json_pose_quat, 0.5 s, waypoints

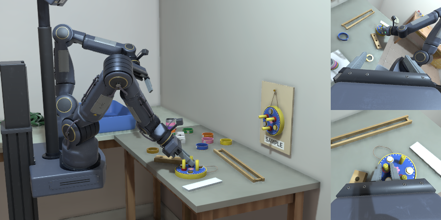R 458 -327 38, 68 -24 -70, -34 -94 0, 23. L 371 37 289, 2 -80 -60, -86 -33 40, 110. Base. Camera -172 -1765 579, 34 92 -21, 94 -35 -1
{"right": {"position": [0.458, -0.327, 0.038], "rotation": [0.065, 0.907, -0.160, 0.384], "gripper": 0.023}, "left": {"position": [0.371, 0.037, 0.289], "rotation": [0.385, 0.782, -0.435, 0.228], "gripper": 0.110}, "base": [0.000, 0.000, 0.000]}

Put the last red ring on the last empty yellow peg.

{"right": {"position": [0.457, -0.327, 0.061], "rotation": [0.065, 0.907, -0.160, 0.385], "gripper": 0.026}, "left": {"position": [0.373, 0.059, 0.286], "rotation": [0.370, 0.795, -0.418, 0.237]}}
